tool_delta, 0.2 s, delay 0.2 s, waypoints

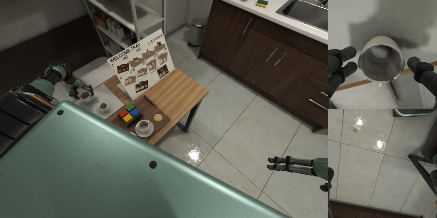R 410 462 19, 0 100 0, -89 0 46, 126, tips 0 -75 146, 12 74 147, -12 74 147. L -511 732 494, 0 100 0, -92 0 -40, 67, tips 0 43 146, 12 -42 147, -12 -42 147. Base. Camera 802, 0 88 47, 100 0 0

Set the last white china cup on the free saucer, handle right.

R500499500 L500500505500500501501t500500500i500500500m500500500 B500500499
